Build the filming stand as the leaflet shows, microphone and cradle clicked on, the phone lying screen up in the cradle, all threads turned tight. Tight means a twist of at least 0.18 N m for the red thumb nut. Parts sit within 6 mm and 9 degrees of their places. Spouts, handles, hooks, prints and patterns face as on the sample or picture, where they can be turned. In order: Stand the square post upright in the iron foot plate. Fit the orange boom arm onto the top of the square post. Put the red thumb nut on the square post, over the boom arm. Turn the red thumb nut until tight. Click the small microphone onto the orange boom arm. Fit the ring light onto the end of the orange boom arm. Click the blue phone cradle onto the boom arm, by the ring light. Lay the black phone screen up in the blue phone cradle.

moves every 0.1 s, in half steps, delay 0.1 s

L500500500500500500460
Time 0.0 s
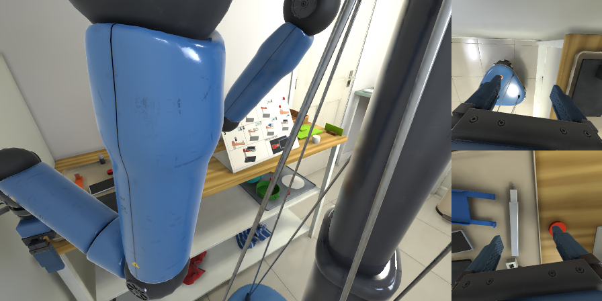C529 R432611458499600500583500556094e499561414 L400611330498600501463498593094e471577300

R503500498501502502500 L500500500500498500460
R507500496501508502500 L501500497499492503460
R515502490502516503500 L501500494499484506500
R521502484504524507500 L500502493500476507500
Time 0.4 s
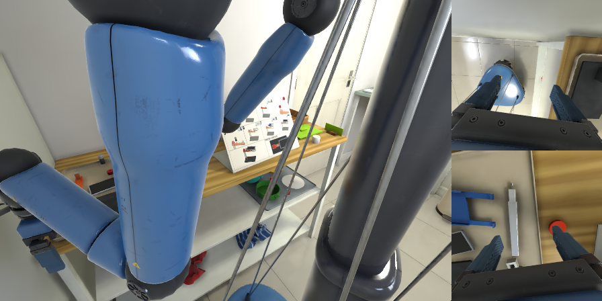C529 R432611457499600501585501552094e500562414 L400611330497600501459498591090e472577300

R531502477504534509500 L497502488500466512460
R541504471503544512500 L495500482502454513469
R547506467503552515500 L492496477500448514500
R548508464504556517500 L489492472499446513500
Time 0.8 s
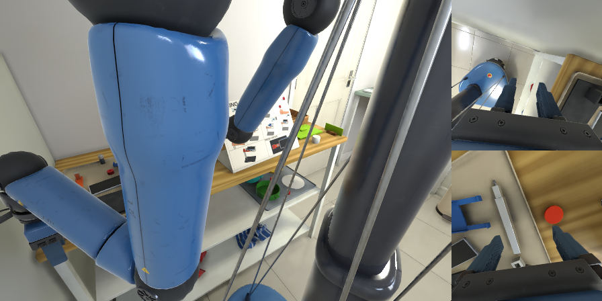C529 R440612452491599505596507526094e509569407 L399611326489599499435493575037e475578298

R551508464501556516500 L485488469499448513500
R551506464498556516500 L479482468499448513500
R551506464497556517500 L479482468499454510500
R552508463495556518500 L481482472498464508500
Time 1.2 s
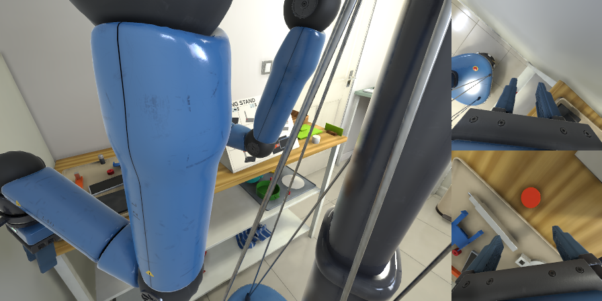C529 R451613444482598512597520484094e525576397 L396608320481598492411486544037e477578297

R556508461493556519500 L486484478499476506500
R556508461492556517500 L491488487501484504500
R556508461489556517500 L497494492499492503500
R559508462488556515500
